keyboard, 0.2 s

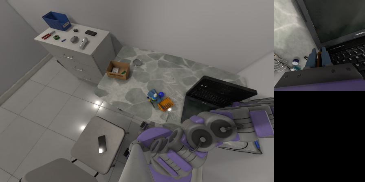R 749 736 203, 8 98 20, -86 -3 52, 19. Base. Camera 796, 0 89 45, 100 0 0

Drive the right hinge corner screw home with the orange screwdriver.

> a2 w2 i2 e16 j3 x19
